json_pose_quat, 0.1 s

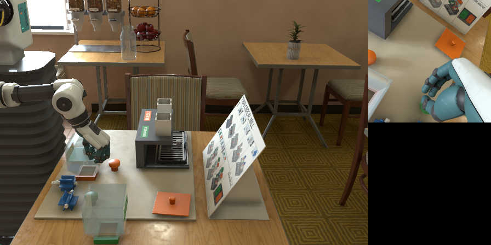R 417 -515 915, -26 11 -96, 96 -4 -26, 3, tips 16 40 121, 23 57 124, 6 58 123, -10 40 64, -21 39 58. Base. Camera 658 -1543 1516, 4 91 -42, 100 -3 2
{"arm": {"position": [0.417, -0.515, 0.915], "rotation": [0.131, -0.720, -0.679, 0.055], "gripper": 0.003, "thumb": [0.016, 0.040, 0.121], "index": [0.023, 0.057, 0.124], "middle": [0.006, 0.058, 0.123], "ring": [-0.010, 0.040, 0.064], "little": [-0.021, 0.039, 0.058]}, "base": [0.000, 0.000, 0.000]}

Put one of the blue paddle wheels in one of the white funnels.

{"arm": {"position": [0.382, -0.552, 0.901], "rotation": [0.171, -0.718, -0.672, 0.063], "gripper": 0.017, "thumb": [0.015, 0.031, 0.124], "index": [0.024, 0.063, 0.125], "middle": [0.006, 0.063, 0.125], "ring": [-0.010, 0.041, 0.066], "little": [-0.021, 0.039, 0.060]}}
